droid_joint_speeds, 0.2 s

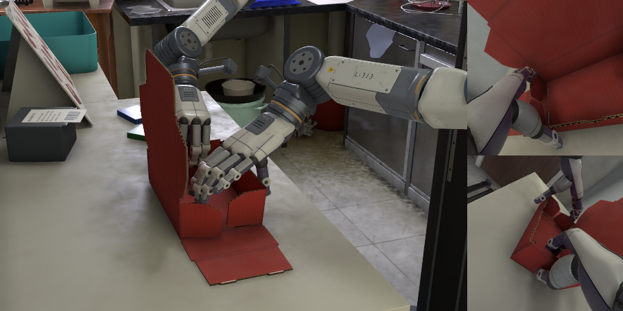R joints 30 45 -58 91 90 -40 -66, 482 -135 814, 17 15 -97, 14 97 18, 8, tips 15 33 124, 23 57 124, 6 56 123, -10 44 55, -22 42 50. L joints 38 26 -81 104 -2 -81 89, 486 49 829, 13 -2 -99, -98 -13 -13, 96, tips 13 7 124, 21 -130 107, 3 -130 110, -13 -131 105, -31 -125 83. Torso joints 788. Base. Camera 941 912 1311, -42 -82 -39, -89 46 0

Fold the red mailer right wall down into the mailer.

[0.12, 0.12, -0.11, 0.21, -0.08, 0.03, 0.22, 1.00, 0.000, 0.000, 0.000, 0.000, 0.000, 0.000, 0.000, 0.000, 0.000, 0.000, 0.000, 0.000, 0.000, 0.000, 0.000, -0.01, 0.01, 0.00, 0.03, -0.02, -0.02, 0.01, 0.00, 0.000, 0.000, 0.000, 0.000, 0.000, 0.000, 0.000, 0.000, 0.000, 0.000, 0.000, 0.000, 0.000, 0.000, 0.000, 0.001, 0.000, 0.000, 0.00]
